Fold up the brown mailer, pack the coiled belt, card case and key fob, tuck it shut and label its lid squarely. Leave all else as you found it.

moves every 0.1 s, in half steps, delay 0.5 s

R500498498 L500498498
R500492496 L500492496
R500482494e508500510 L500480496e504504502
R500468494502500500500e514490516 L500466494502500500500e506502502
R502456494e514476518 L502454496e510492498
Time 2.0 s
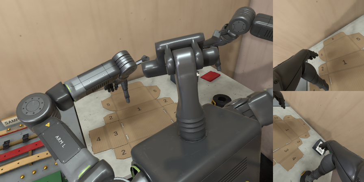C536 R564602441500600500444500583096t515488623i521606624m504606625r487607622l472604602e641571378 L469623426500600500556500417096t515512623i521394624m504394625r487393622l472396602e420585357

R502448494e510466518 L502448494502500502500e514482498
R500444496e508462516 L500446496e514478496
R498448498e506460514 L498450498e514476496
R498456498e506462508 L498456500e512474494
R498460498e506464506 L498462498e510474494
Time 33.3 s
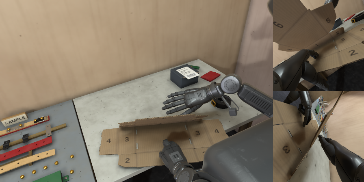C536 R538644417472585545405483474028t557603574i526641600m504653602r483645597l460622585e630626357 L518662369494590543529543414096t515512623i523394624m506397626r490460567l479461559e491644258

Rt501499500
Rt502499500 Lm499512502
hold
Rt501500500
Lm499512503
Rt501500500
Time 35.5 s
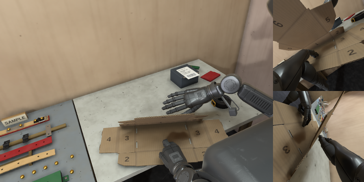C536 R538644417472585545405483474028t555604574i526641600m504653602r483645597l460622585e630626357 L518663369494590542529542414096t515512623i523394624m506393625r490460567l479461559e491644258

hold
Lm499516503
hold
Lm499517503
hold
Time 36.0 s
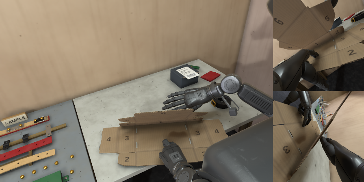C536 R538644417472585544405483474026t548606574i526641600m504653602r483645597l460622585e630626357 L518663369494590542529542414096t515512623i523394624m506393625r490460566l479461559e491644259

hold
Rt502500500
R495502503
Rt502499500
Rt503498500
Rt504498500
Rt503499501 Lm499518504
R494500507t502500501
R482494537500502500500
R464490572498506500500
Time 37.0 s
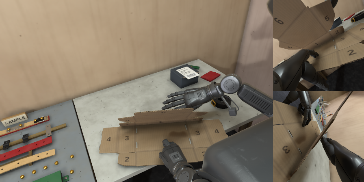C536 R538644417472585544405482474025t548607574i526641600m504653602r483645597l460622585e630626357 L518663369494590542529542414096t515512623i523394624m506393625r490460566l479461559e491644259

R452498590494510499500t502499500
R452512588488512497500 Lm499518502
R461524575480512496500t503498500
R476528564474514496500i500500499
R514516548476516499500t504499500
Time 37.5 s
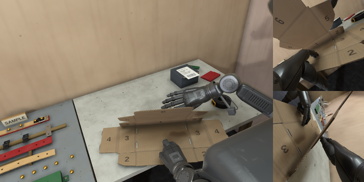C536 R537643419472585545405482474026t550606575i526641600m504653602r483645597l460622585e628626359 L518663369494590543529542414096t515512623i523394624m506393626r490460566l479461559e491644259

R554496534481520504500t502500500i500500499
R584478528486524507500t502500500i501504495e545502491
R594472527490526508500 Lm498518502
R595470523490526508500
R591470514490526506500
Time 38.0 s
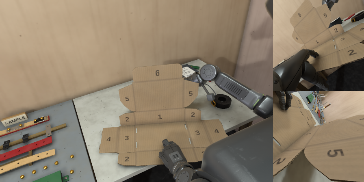C536 R527647439478591535403482487028t552604575i526641600m504653602r483645597l460622585e610620372 L518663369494590543529542414096t515512623i523394624m507393626r490460566l479461559e491644259

R572468487489522506500
R551468456484516507500
R536468428482512506500
R527468414480508506500
R522466407480508506500
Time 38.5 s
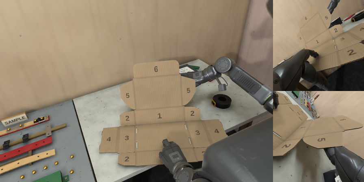C536 R547642446479594527403476509028t556604575i527640601m504653602r483645597l460622585e620619370 L518663369494590543529542414096t515512623i523394624m506393625r490460566l479461559e491644258

R521468411482508506500t501500499 Lm499519501
R513480439487504503500
R503492476
Lm499520502
hold
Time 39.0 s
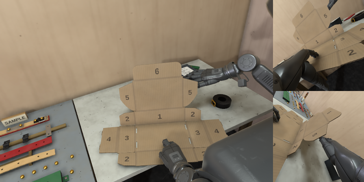C536 R562634433477596518408473527028t555604575i527640601m504653602r483645597l460622585e636620361 L518663369494590542529542414096t515512623i523394624m506393625r490460566l479461559e491644259

hold
R498500502500500500500t502499501i500502498 Lm499520503
Rt517484510i499495506m501495506r500493507l500499501
Rt522456528i498483515m501481515r502457523l502482514
Rt505427543i498472520m502469520r505412509l510445517
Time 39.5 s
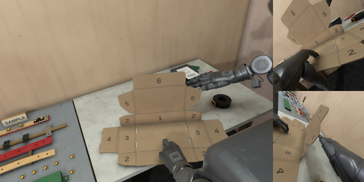C536 R565630420474596510410472532028t555604574i527640601m504653602r483645597l460622585e643621355 L518663369495590542529542414096t515512623i523394624m506393624r490460566l479461559e491644259

Rt464409542i498472517m501461516r507408470l517422489
Rt440422523i499481510m501472508r505442449l515438462
Rt451453507i499490505m500484503r503481462l513472459
Rt475478497i500496502l506496482 Lm498521503
Rt491493498r500499494l502500494
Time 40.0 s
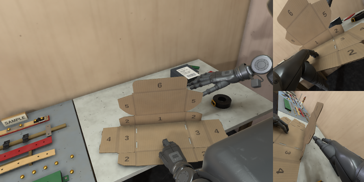C536 R565630420474596510410472532041t575579591i525630610m505641613r484619615l461612594e643621355 L518663369494590542529542414096t515512623i523394624m507393625r490460566l479461559e491644259

R504500499
R527500488l500501498
R537500469499502496500l500500499
R512500443497502493500e528500465 Lm499521503
R473502429496502491500e507508479
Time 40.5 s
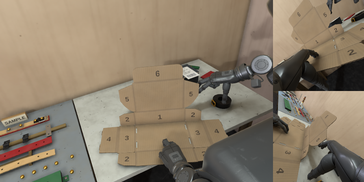C536 R565630420474596510410472532096t518489624i523606624m506606625r490540570l479538562e643621355 L518663369494590542529542414096t515512623i523394624m506393625r490460566l479461559e491644259

R440508436494498489500e482514500 Lm499522503
R420516452494496489500e459518520
R410520464496494489500e443522528
R406524469496492489500e432522532
R407528478497490487500e425520535
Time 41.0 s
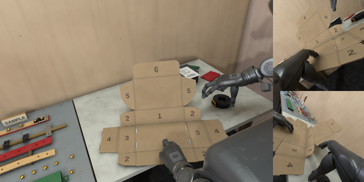C536 R569630411477597509409475534096t515488623i524605624m506606625r490540566l479539560e649620349 L518663369494590542529542414096t515512623i523394624m506393625r490460566l479461559e491644259

R408534490495488487500e419516536
R409540503495488485500
R414548512497488485500 Lm499522502
R428558513499488487500
R449566509498492491500
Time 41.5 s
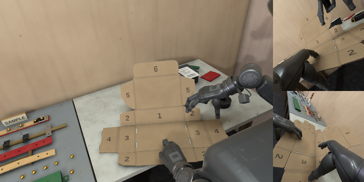C536 R549635399487599505406486530096t515488623i524605624m506606625r490540566l479539560e638625354 L518663369494590543529542414096t515512623i523394624m506393626r490460566l479461559e491644259

R472566506
R491560504
R500548502
R500534500
R500524500
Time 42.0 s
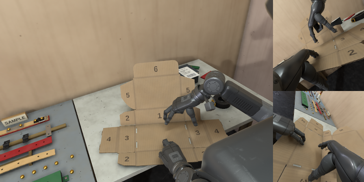C536 R529647400499600501402499520096t515488623i524605624m506606625r490540566l479539560e617627362 L518663369494590543529542414096t515512623i523394624m507394626r490460566l479461559e491644259

Rm500502501
Lm498522501
Rt501501500
R502522500m500503501
R500522502497494493500
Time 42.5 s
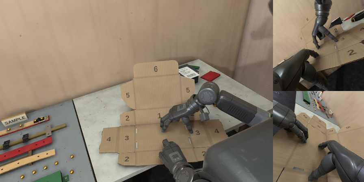C536 R526657400498600502402497519096t515487623i524605624m506605624r490540566l479539560e615630359 L518663369494590542529542414096t515512623i523394624m507393626r490460566l479461559e491644259

R495522505497488493500m500504502 L499522494
R491520504495484493500t500502501
R490522506495482493500t498503501m500506501 L499520494m499523502
R490522506497482493500t496504501 L502520492
R491522504498482491500m500507501
R489522504498482491500t493504501m500506501 L504518493
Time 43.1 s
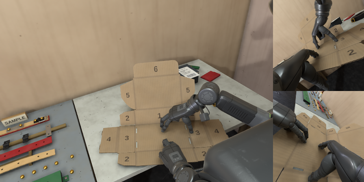C536 R526657401497600502402497518096t516486622i524605624m506604625r490540566l479539560e615630359 L518663369494590542529542414096t515512623i523394624m506393625r490460566l479461559e491644259

R490520506497480493500t493505501 Lm501524502
R490520506497480493500t493505501 Lm502524502
R490520506497482493500t493506501m501499501 L503518495
R490520506497482493500t492506501m501497501
R489520506497480493500m501496501 L503520495
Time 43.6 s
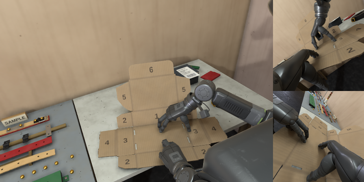C536 R524657402497600502400497504096t520486622i524605624m506607625r490540566l479539560e612627363 L518663369494591542529542414096t515512623i523394624m504393625r490460566l479461559e491644259

R489520504499480494500t492506501m501495501 L503520495m502523501
R489520504499480494500m501494501 Lm502522501
R493520503499484494500m502493502
Rt493507501m502493502
Ri500501500m502492502
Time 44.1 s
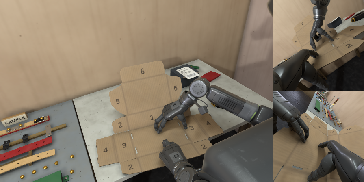C536 R521657403497600501401497490096t517487622i524605624m506612625r490540566l479539560e608625367 L518663368494591542529541414096t515512623i523394624m505394625r490460566l479461559e491644259

Rt492508501m502491502 Lm499520502
Rm502490502
Rt492508501 Li500501500m499519501
R502520500m502489503 L503502486493502496500t500494501i500511501m499511500
R502522500m502488503 L504470474495504497500t500489501i500516501m500513500
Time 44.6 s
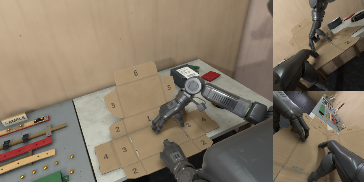C536 R519657404497600501402497478096t516486622i524605625m506611624r490540566l479539560e604623369 L519663368494591542530541414096t515512623i523394624m507395625r490460566l479461559e492644259

R502524500t492507501m502487503 L496460471504510499500t500489501i500515501m499513500
Rt492507500m501485503 L482470478518516500500t500487500i500506500m500510500
Rt493507500m501484503 L471492483526520502500t500493500i500505500m500505500
Rt493507500 L466500486528522502500t500495500m500505500e425470449
Rt495506501m502483503 L466502488531524501500t500495500
Rt499506501m502482503 L468504489531524501500t500484500i500507500m500507499r500499498l500500498
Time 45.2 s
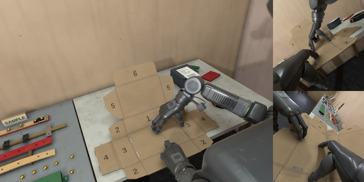C536 R519657404497600501402498478096t515487622i524606624m506611624r490540566l479539560e604623369 L519661366496591541529540413087t515507624i523405625m506404625r490460566l479461559e491644257

Rt502505501m502482503 L477504491522518501500t500497500i500502500m500502500r500499500l500501500
R508524500t504505501 L491502496510510502500t500502500i500499500m500499500r500500501l500500501
Rt500506502m501482504
L499500504500500500500t500503500
Rt499506502m501481504
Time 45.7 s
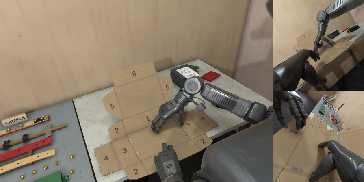C536 R518657404497600501403497478096t511487621i524606624m506610624r490540566l479539560e604623369 L513656362503580560513559420066t515494624i523414625m506414625r490460566l479461559e476638245

Rt500506502 L500502502
Rt503505502m501480503
Rt499506502
Rt500506501m500480502
Rt503506501
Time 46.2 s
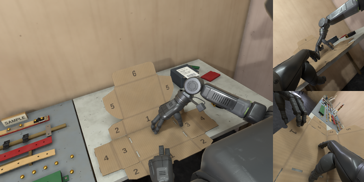C536 R518657404496600501403496477096t514486621i524606624m507609625r490540566l479539560e604623369 L510656360508574567506567426062t515492624i523415625m506415625r490460566l479461560e473635240

Rt499506501m500479502
R510524500498500489500t500506502 L499500504
Rt500506502 L499502506
Rt499506502
Rm500479502
Rt500506502
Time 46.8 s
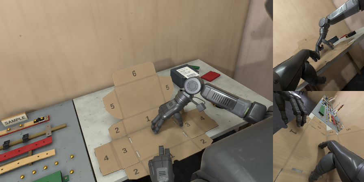C536 R518657404495600501403496477096t514486621i524606624m507608625r490540566l479539560e604623369 L510657360508574567506567426062t515492624i523415625m506415625r490460566l479461560e474635240

Rt501506502
Rt503506502 L499500504
Rt499506502 L494496519
Rm500479502 L488492538500502500500
Rt502506502 L484480546498508500500
Rt499506502 L488466538494512499500
L491452531490516498500
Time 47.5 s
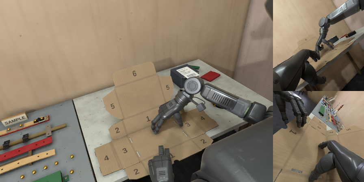C536 R517657404495600501403496477096t514486621i524606624m506607625r490540566l479539560e604623369 L510657361508574567506567426062t515492624i523415625m506415625r490460566l479461560e474635240

Rt499506502 L493446533488520499500
L489450541487520501500t499495500
Rt504505502m503482503 L485458550487516501500t498494500
Rt499505502 L482470555487510501500t498493500
Rt500505502m503483503 L477482560487504501500t497492500
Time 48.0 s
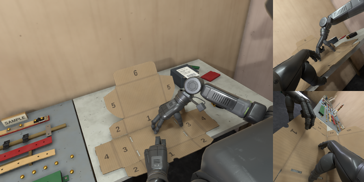C536 R518657404495600501403496477096t514486621i524606624m505605625r490540566l479539560e604623369 L508652368512575565502565424066t516495624i523415625m506415625r490460566l479461560e464634250

Rt500505501m503484502 L477496558489502502500t496490500e473470566
L480508553491500502500t496489500
Rt499505501m504485502 L484516546494500501500t495489500
L485520540494500501500t495489500
Rm504486502 L489516530t495488500
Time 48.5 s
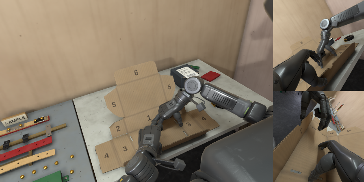C536 R517657405495600501403496478096t514487622i524606624m505604626r490540566l479539560e604623369 L505642379520582554492556418068t517498624i523415625m506415625r490460566l479461560e445624270

Rt501504501 Lt495488500
Rt503504501m504488502 Lt495488500
Rt499504501m503490502 Lt495489500
Rt499504501m502492502 Lt496491500
Rt500503501m501494502
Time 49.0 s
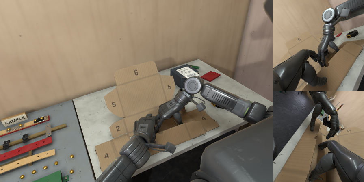C536 R518657405495600501403495478096t514488621i524606624m505603626r490540566l479539560e604623369 L501645389519586547492550414066t517495624i523415625m506415625r490460566l479461560e442619282

Rt499503501m501496502 Lt499495500
Rt500503501m501497502 Lt500497500
Rm501498502 Lt501498500
Rt502502501m500500502 Lt501499500
Rt499502501m500501502 Lt501500500
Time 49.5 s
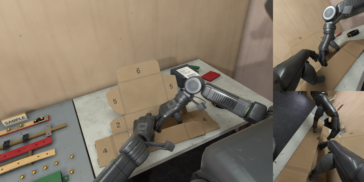C536 R518657405495600501403495478096t513490622i524606624m508600625r490540566l479539560e604623369 L501645390519586547492549413058t512487625i523415625m506415625r490460566l479461560e442619283

Rt500502501m500502502 Lt502501500
Rt501502501m500503502 Lt502501500
Rm500504502 Lt503502500
Rt499502500m500505502 Lt502502500
Rt500502500m500505501 Lt502502500
Rt499502500m500506501 Lt501502500
Rt501501500m500507500
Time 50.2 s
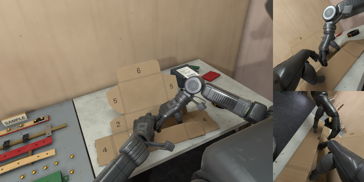C536 R518657405496600501403496478096t512490622i524606624m507601626r490540566l479539560e604623369 L500645390519586548491550414058t513488625i523415625m506415625r490460566l479461560e442619283

Rt500501500m500508500 Lt500502500
hold
Rt503500501m500505501 Lt499500500
R505526497t501500501
Rt502500501m500499501 Lt498498500
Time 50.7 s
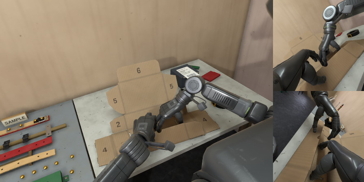C536 R519657405496600501403496478096t512492622i524606624m507602626r490540566l479539560e605623369 L501645390519586548491550414061t516491624i523415625m506415625r490460566l479461560e442619283

Rm500495501
Rm501493501 Lt498497500
Rm501492502
Rm501491502
Rm501490502 Lt498497500
